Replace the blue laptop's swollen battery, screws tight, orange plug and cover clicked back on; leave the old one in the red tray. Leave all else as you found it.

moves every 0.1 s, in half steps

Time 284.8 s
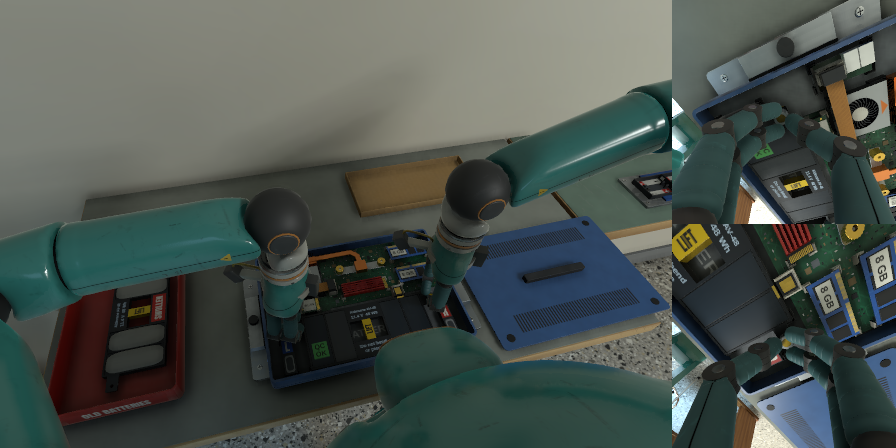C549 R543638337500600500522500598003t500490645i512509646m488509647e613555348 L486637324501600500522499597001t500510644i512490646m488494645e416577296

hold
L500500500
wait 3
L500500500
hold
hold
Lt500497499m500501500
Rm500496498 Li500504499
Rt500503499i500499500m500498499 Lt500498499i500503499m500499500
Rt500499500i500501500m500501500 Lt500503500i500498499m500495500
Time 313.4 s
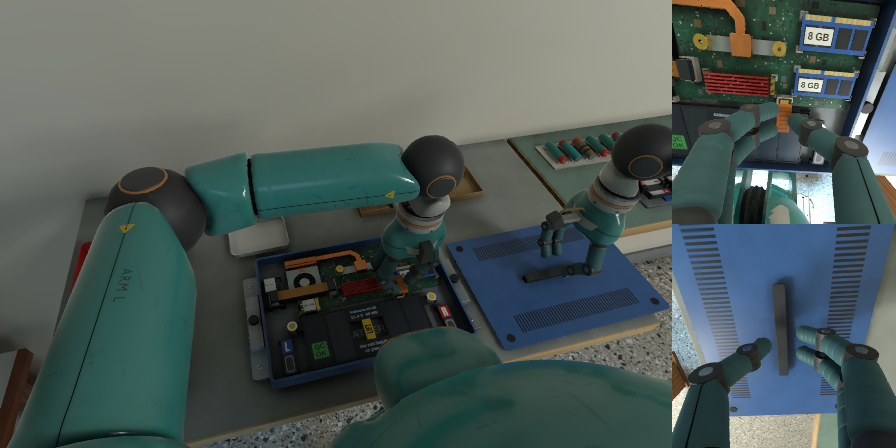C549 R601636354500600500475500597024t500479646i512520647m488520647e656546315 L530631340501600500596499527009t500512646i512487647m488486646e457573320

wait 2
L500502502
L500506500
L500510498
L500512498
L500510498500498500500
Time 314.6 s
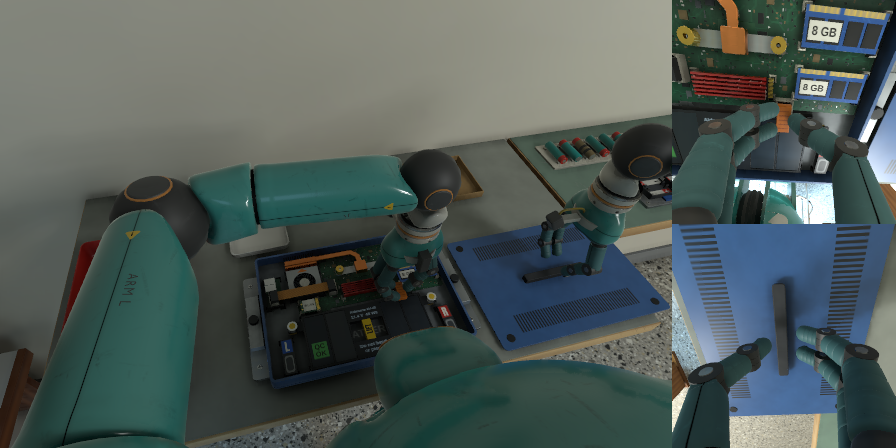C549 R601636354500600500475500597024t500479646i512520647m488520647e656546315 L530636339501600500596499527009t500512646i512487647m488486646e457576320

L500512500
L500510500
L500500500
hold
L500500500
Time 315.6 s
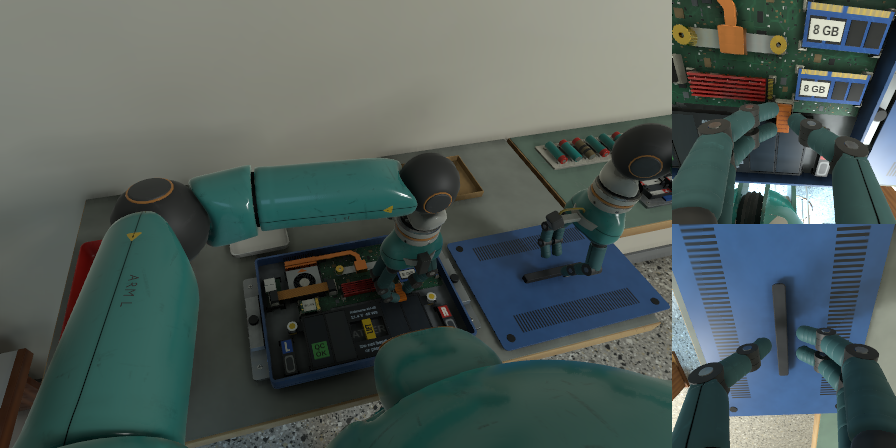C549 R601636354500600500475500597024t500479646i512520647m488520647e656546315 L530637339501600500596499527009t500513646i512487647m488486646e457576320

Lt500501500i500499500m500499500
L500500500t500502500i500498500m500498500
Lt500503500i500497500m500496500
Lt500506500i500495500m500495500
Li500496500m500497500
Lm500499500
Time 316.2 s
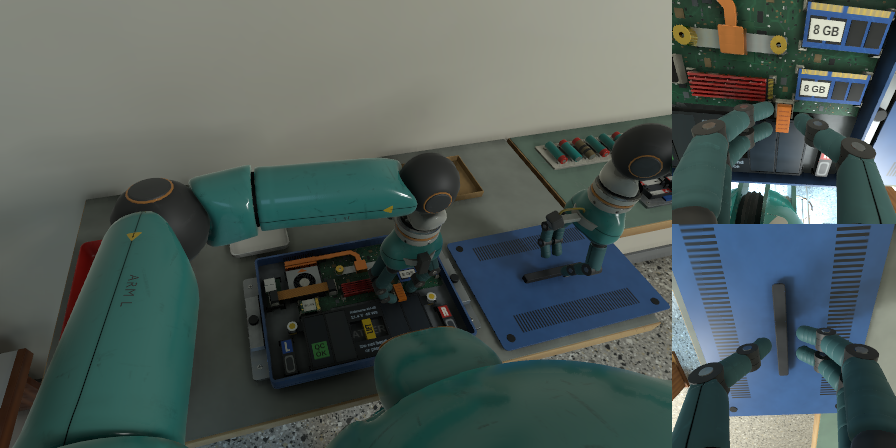C549 R601636354500600500475500597024t500479646i512520647m488520647e656546315 L530637339501600500596499527021t500519646i512481647m488481647e457576320

hold
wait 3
L500496500
L500484500
L500474500
L500470500
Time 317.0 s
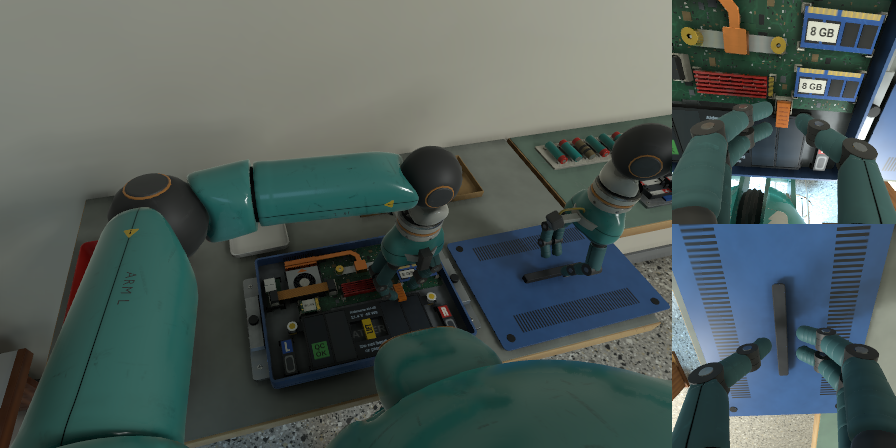C549 R601636354500600500475500597024t500479646i512520647m488520647e656546314 L530633339501600500596499527022t500520646i512481647m488481647e457574320

L500474500
L500486500
hold
hold
Lt500494500i500506500m500505500
L498504500
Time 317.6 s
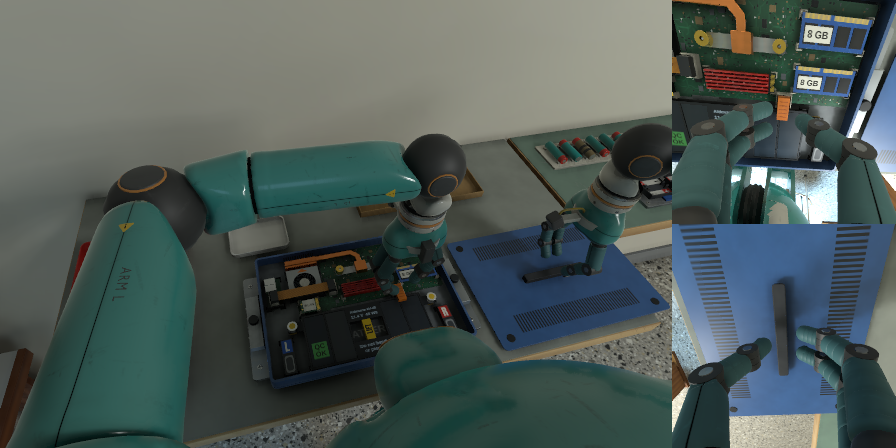C549 R601636354500600500475500597024t500479646i512520647m488520647e656546315 L530630339501600500596499527020t500519646i512482647m488482647e457573320

L498508500t500494500i500506500m500505500
L498510500t500494500i500506500m500505500
L500510500t500494500i500506500m500505500
L498510500t500494500i500506500m500505500
L498510500t500494500i500506500m500505500
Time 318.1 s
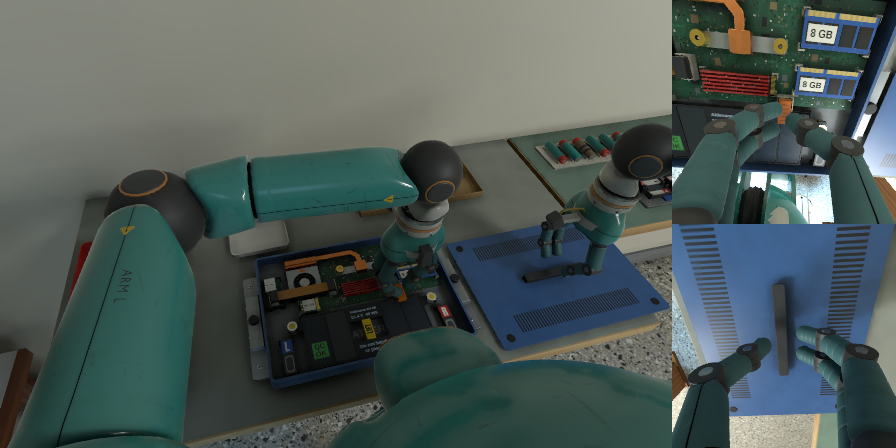C549 R601636354500600500475500597024t500479646i512520647m488520647e656546315 L530632339501600500596499527002t500509646i512491647m488489647e456574320

L498510500m500505500
L500510500t500498499i500502499m500501499
L500512500t500493496i500506497m500505497
L500512500t500487493i500511495m500510496
L500512500t500477486i500519490m500518491
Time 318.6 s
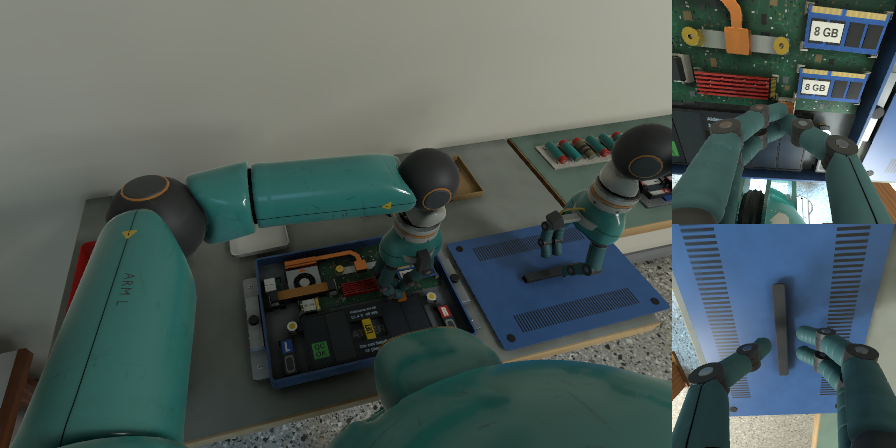C549 R601636354500600500475500597024t500479646i512520647m488520647e656546314 L529635339501600500596499527000t500503644i512496646m488495645e456575320

L500500500t500477486i500520490m500518491
hold
L500498500t500481487i500517491m500515492
Lt500484489i500515492m500513493
Lt500484490m500513494
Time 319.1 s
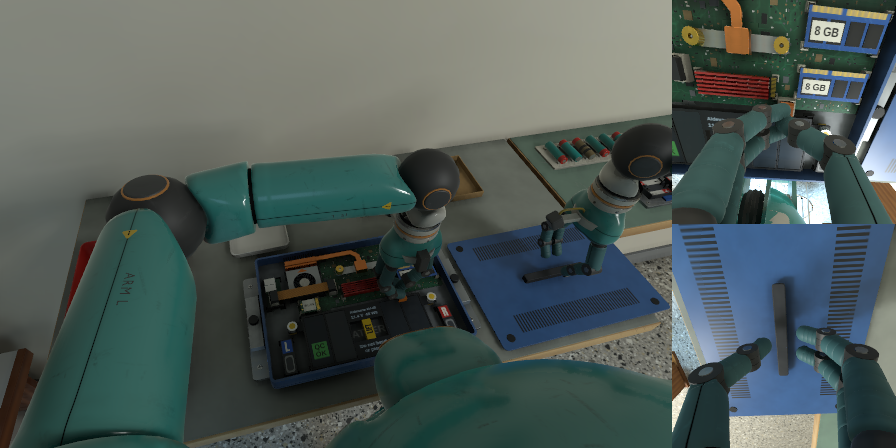C549 R601636354500600500475500597024t500479646i512520647m488520647e656546315 L529635339501600500596499527000t500500643i512498645m488497645e456575320

Lt500482489i500516492m500514493
Lt500482488i500516491
Lt500487492i500511494m500510495
Lt500493496i500507497m500505498
Lt500498499i500503499m500501500
L500506500t500502500i500499500m500497501
L500510500t500502500i500499500
L500516500t500498499i500501500m500500499
L500520500t500488494i500509496m500508497
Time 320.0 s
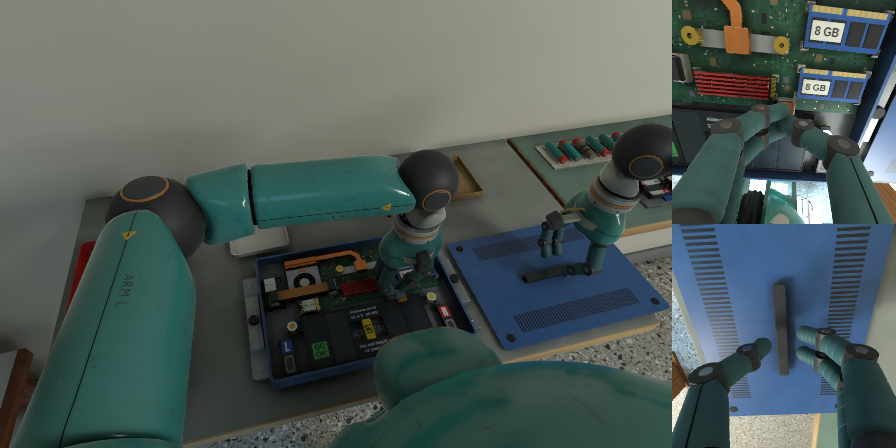C549 R601636354500600500475500597024t500479646i512520647m488520647e656546315 L529635339501600500596499527000t500503644i512497645m488496645e456575320

L500524500t500480488i500516492m500515493
L500528500t500479487i500518491m500516492
L502526500
hold
L504526501m500515493
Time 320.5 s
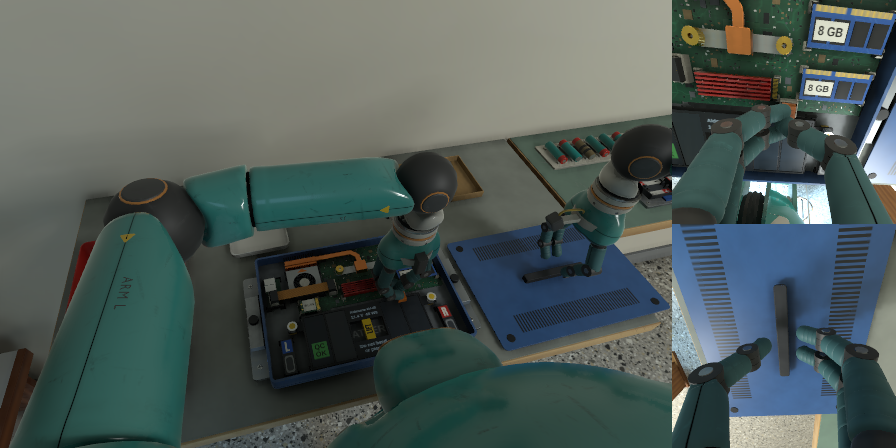C549 R601636354500600500475500597024t500479646i512520647m488520647e656546315 L529636339501600500596499528000t500500642i512498644m488497644e456576320

hold
hold
R501482502 L504522501
R501470502 L504518501
R501480504 L504510501
R501500504 L500502500
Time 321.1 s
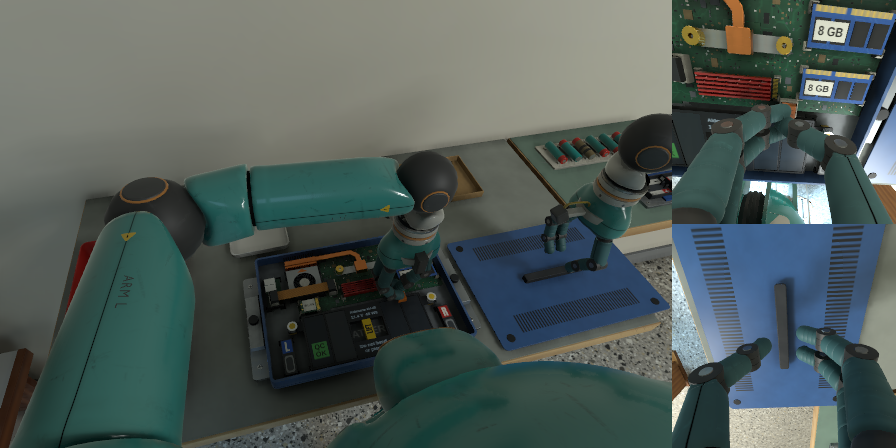C549 R601633354500600500475500597024t500479646i512520647m488520647e657545313 L529636339501600500596499527000t500499642i512499644m488498644e456576320

R501516502 L485482501502502499500
R500524500 L463464499507504496500
R498516500 L433462498514508493500t500481488
L408476496516512494500
L398484495516512492500
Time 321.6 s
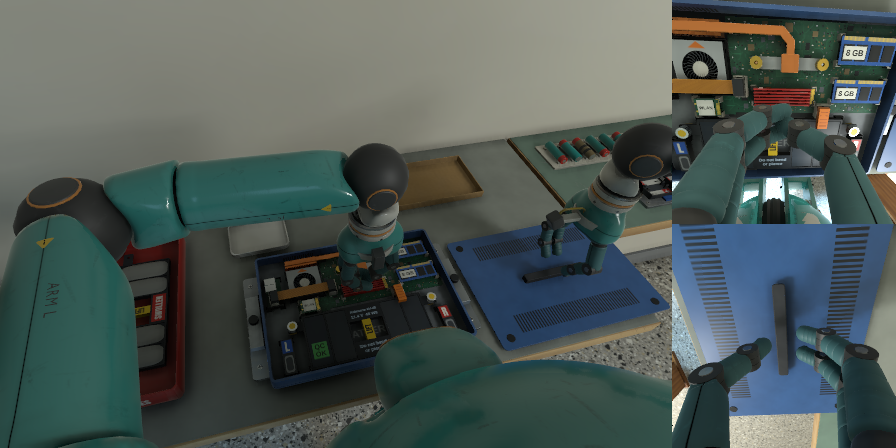C549 R601636354500600500475500597024t500479646i512520647m488520647e656546314 L512628339506599511598492520000t500500642i512499645m488498644e440572315

L398484495518512492500
L398484495518512492500t500483490i500515492m500513493
L398484497518512494500t500489493i500510495m500508496
L398484497518512494500t500495497i500505498m500503499
L398484497518512492500t500502500i500499500m500498501
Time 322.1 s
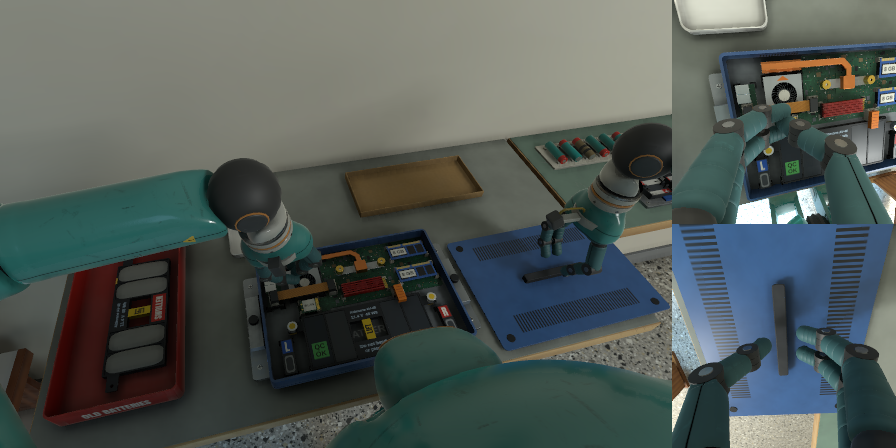C549 R601636354500600500475500597024t500479646i512520647m488520647e656546314 L484623339515595528598482507000t500501643i512498645m488497645e411568292

L400486498518512492500t500503501i500498501m500497502
L400484498518512492500t500502500m500497501
L398484497518512492500
L396484497518512492500t500501500
L398484497518512492500t500501500i500499500
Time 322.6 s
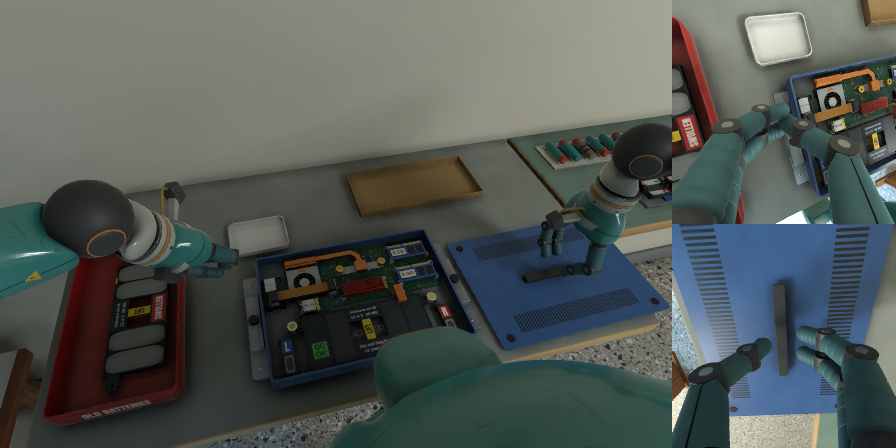C549 R601636354500600500475500597024t500479646i512520647m488520647e656546314 L456619338526587542596475492000t500503643i512497646m488494646e395559259

L397486499518512492500
L399486500518512492500t500501500
L403486499518512494500m500501500
L418486500516510496500
L442492500511508497500
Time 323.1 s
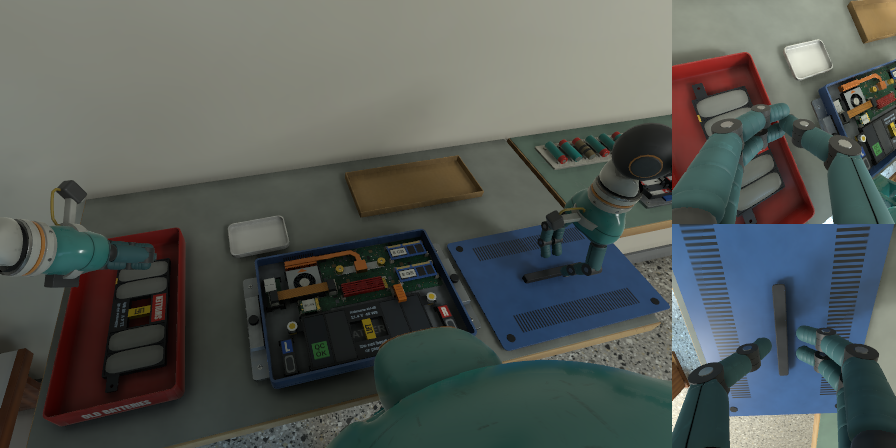C549 R601636354500600500475500597024t500479646i512520647m488520647e656546314 L432614338536578552593471478000t500504643i512497646m488494646e395549238

L469496501507504498500t500501500i500498501
hold
hold
hold
hold
R500502500
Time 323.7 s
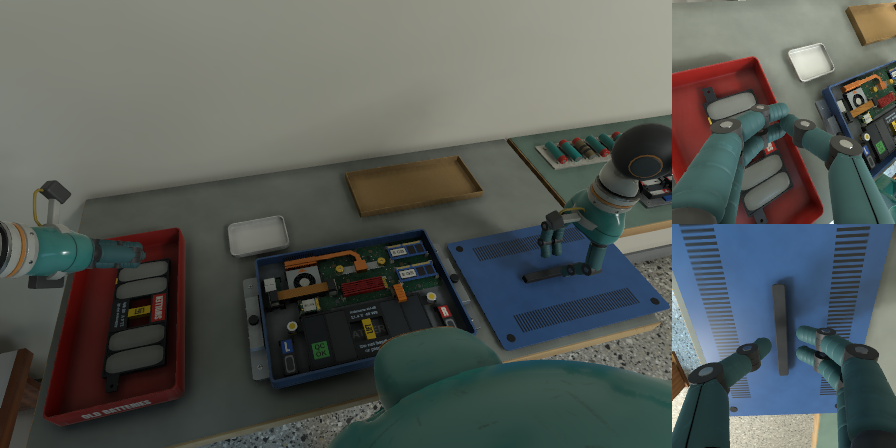C549 R601636354500600500475500597024t500479646i512520647m488520647e656546314 L430614339537576553593471476000t500505643i512496646m488495646e395548237

R502506500 Lm500501499
R502510499
R502510499 Lm500501500
R502510500 Li500501500
R502512500
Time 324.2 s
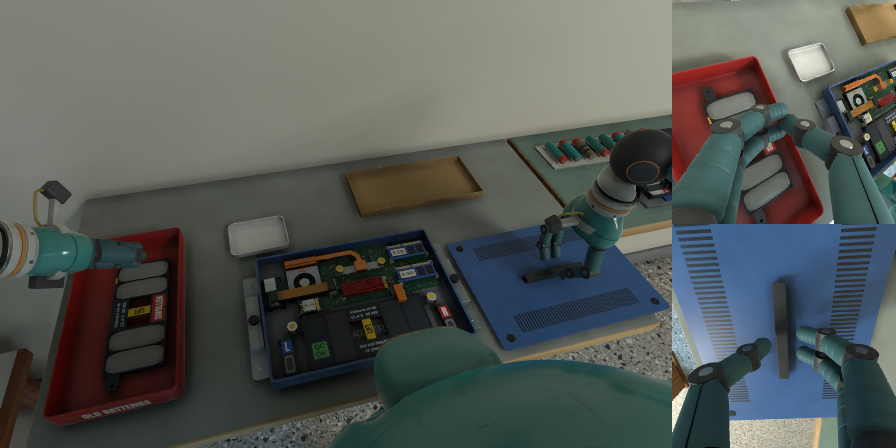C549 R602639354500600500475500597024t500479646i512520647m488520647e656547315 L430614338537576553593471476000t500505643i512496646m488495646e395548237

R502512499 Lt500499501
R502512499
R502512500 Lt500499500
R502512500
R500510500
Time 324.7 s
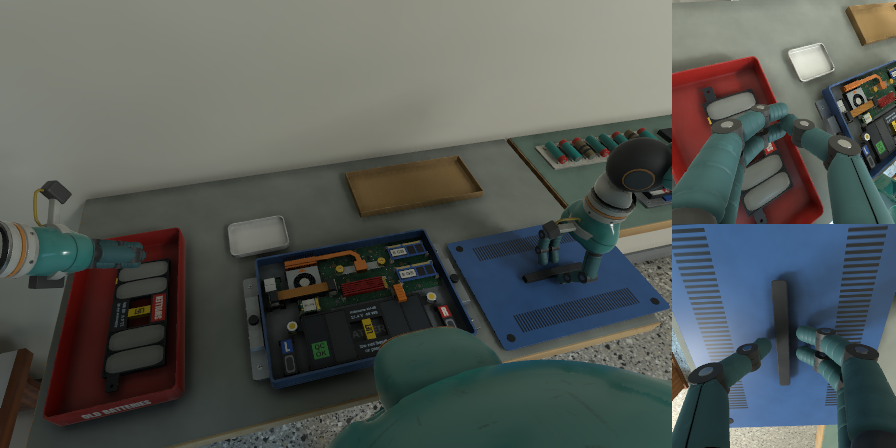C549 R602642354500600500475500597024t500479646i512520647m488520647e656548315 L430614339537576553593471476000t500504644i512496647m488495646e395548237

R500510500
R500512500 Lt500499500
R500512500
R500500500m500501500
hold
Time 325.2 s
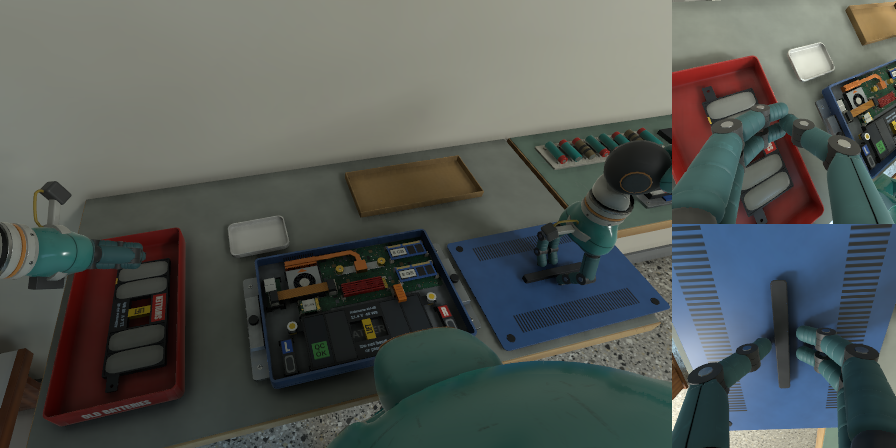C549 R602643354500600500475500597024t500479645i512520647m488520647e656549316 L430614338537576553593471476000t500504644i512496647m488495646e395548237

R500500500m500501500
Li500501499
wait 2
Rt500505500i500494500m500495500 Lt500499500
hold
Rt500505500i500494500m500495500 Li500502500
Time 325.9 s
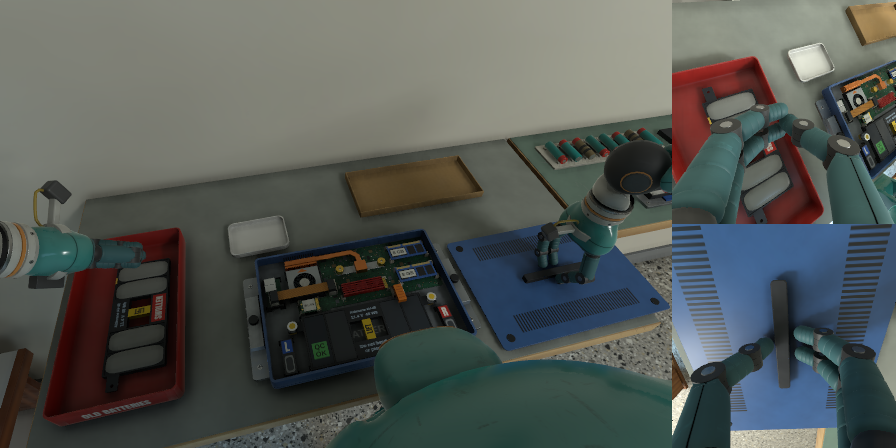C549 R602643354500600500475500597018t500482646i512517647m488518647e656549316 L430614339537576553593471476000t500504644i512496646m488495646e395548237

Rt500505500i500494500m500495500
Rt500505500i500494500m500495500
Rt500501500i500497500m500495500 Li500502499
Ri500499499m500497500
Rt500507497i500494497m500496498
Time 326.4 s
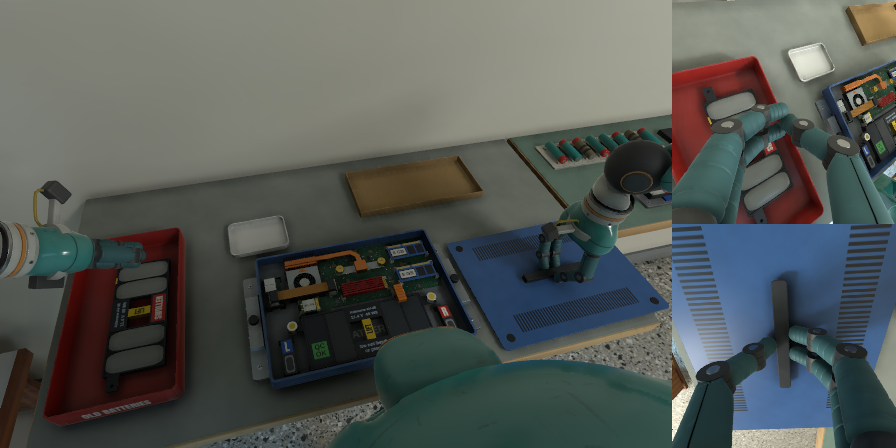C549 R602643354500600500475500597012t500484646i512513647m488512647e656549316 L430614339537576553593471476000t500504644i512496647m488495646e395548237

Rt500513495i500490496m500493497
Rt500518492i500487495m500490495
Rt500516493m500489495
hold
hold
Lt500498499
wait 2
R500498500
R500490500 Lt500499500
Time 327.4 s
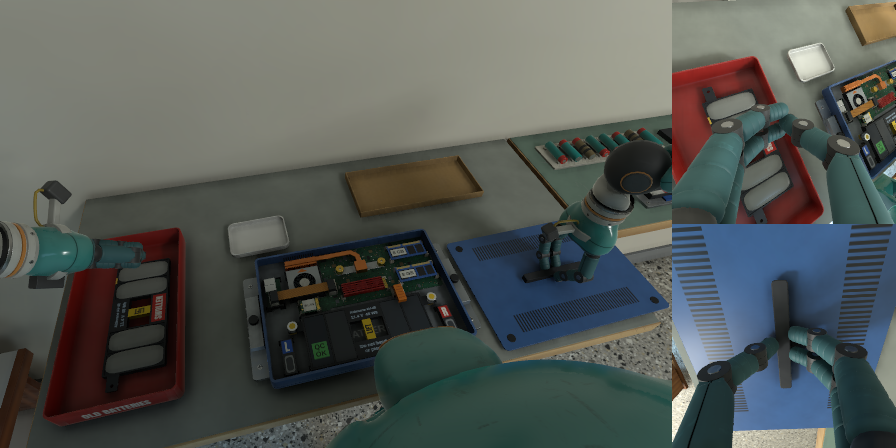C549 R602642354500600500475500597009t500486645i512512647m488512646e656549316 L430614339537576553593471476000t500504644i512496647m488495646e395548237

R500476500
R500456500
R502438500
R502428500
R500428500
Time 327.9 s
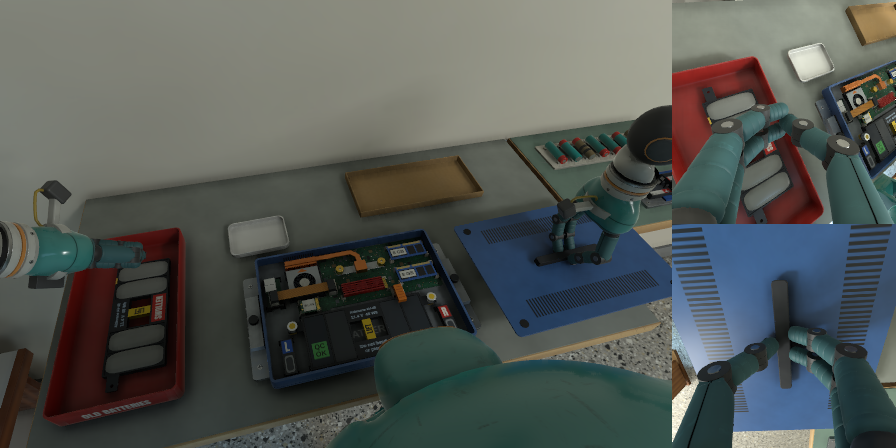C549 R602628354499600500475500597009t500486645i512512647m488512646e658544311 L430614339537576553593471476000t500504644i512496647m488495646e395548237

R500440498
R500456500
R500478500
hold
hold
hold
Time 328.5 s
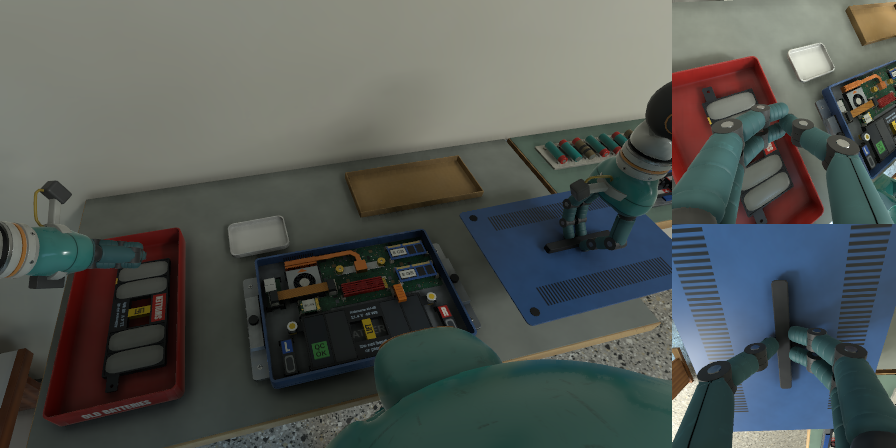C549 R602620354499600500475500597009t500486645i512512647m488512646e659541309 L430614339537576553593471476000t500504644i512496647m488495646e395548237

hold
R474500496
R445498490
R419498486 Li500502499
R403498484e452504568
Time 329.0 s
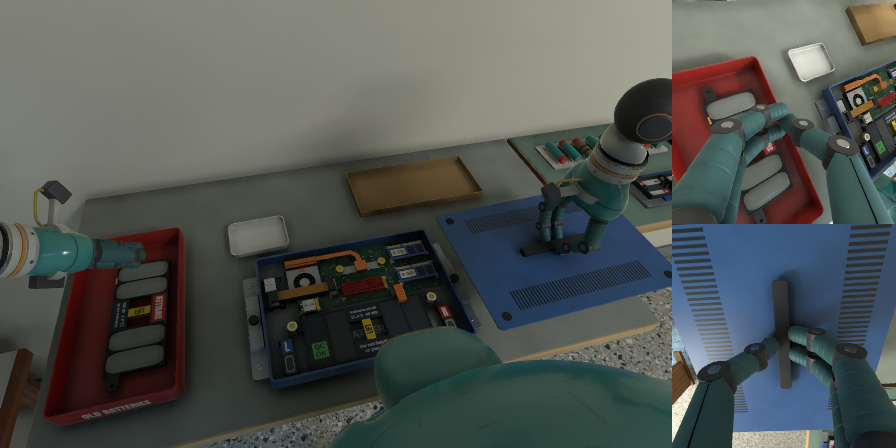C549 R589620351500600500475500597009t500486645i512512647m488512646e655543316 L430614339537576553593471476000t500504644i512496647m488495646e395548237

R397500483500500502500
R397498483
R398500481500502502500
R398498481500502502500 Lt500498499
R396498480
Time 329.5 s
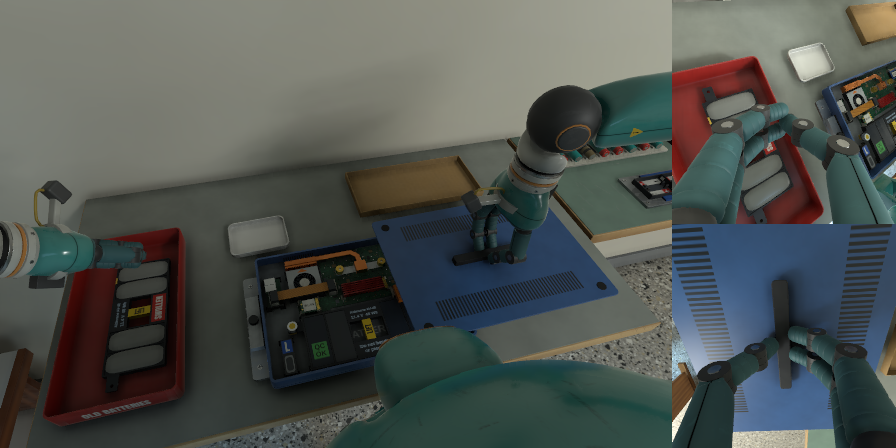C549 R560620347499600500476500597009t500486645i512512647m488512646e636546336 L430614339537576553593471476000t500504644i512496647m488495646e395548237

R397498483500500502500e408504555
R397498483e406502549
R398498481e401506541
R398500481500500502500e401508535
R397498483e399504524
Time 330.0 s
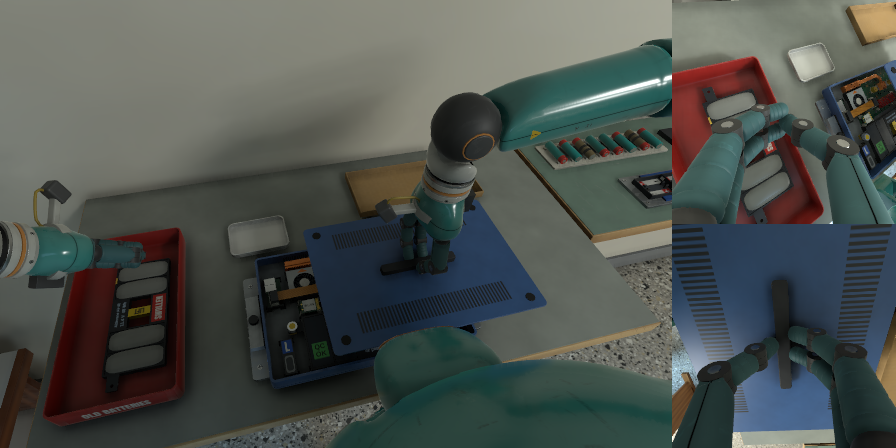C549 R532620342498600499476500597009t500486645i512512647m488512646e609547349 L430614339537577553593471476000t500504644i512496647m488495646e395548237

R401500482e401506519
R405502483500500502500e407508510
R431522487e431520505
R458534494e456522502
R482546498
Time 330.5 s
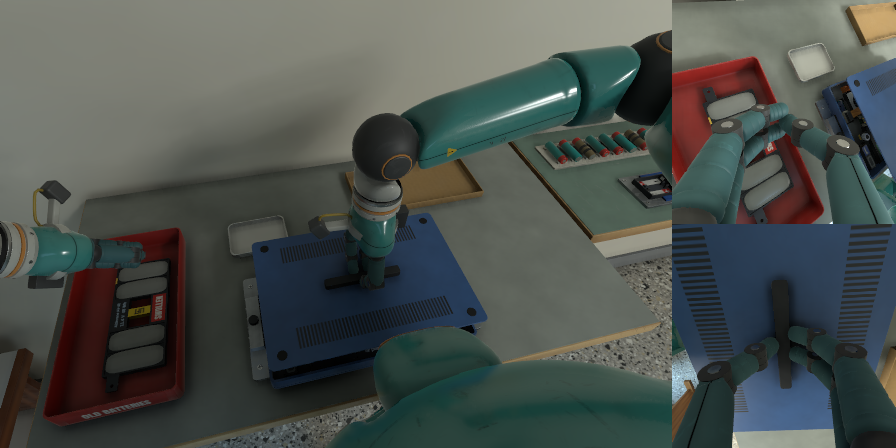C549 R513626339498600499476500597009t500486645i512512647m488512646e587551351 L430614338537576553593471476000t500504644i512496647m488495646e395548237

R496542499
R500524500
hold
hold
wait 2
R500500500
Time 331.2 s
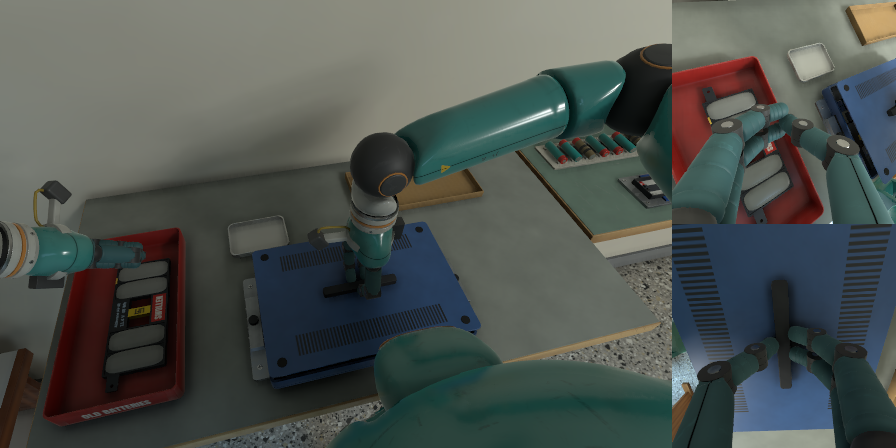C549 R513630339497600499476500597009t500486645i512512647m488512646e586555352 L430614339537576553593471476000t500504644i512496647m488495646e395548237

R500504500
R500508500500502500500
R500510502
R500510502
R500510502
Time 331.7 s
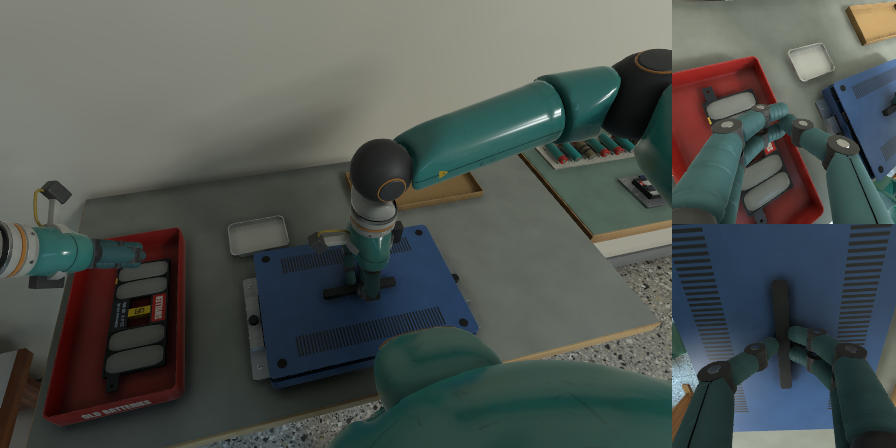C549 R513633339497600499477500597009t500486645i512512647m488512646e586556352 L430614339537576553593471476000t500504644i512496647m488495646e395548237

R498510500
R498510500
R500512500
R500512500
R500510500
